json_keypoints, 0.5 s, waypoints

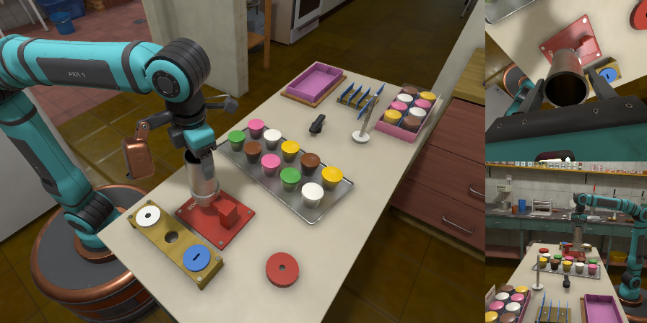R 620 48 193, 0 0 -100, 85 -53 0, 75. Base. Camera 898 -290 642, -31 61 -73, 91 41 -4
{"arm": {"points": [620.4, 48.2, 313.3, 579.5, 73.7, 193.5, 660.2, 22.9, 193.1]}, "base": [0.0, 0.0, 0.000]}

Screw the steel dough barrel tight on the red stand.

{"arm": {"points": [621.0, 48.8, 313.5, 574.4, 34.5, 194.0, 665.7, 62.3, 193.1]}, "base": [0.1, 0.1, 0.000]}
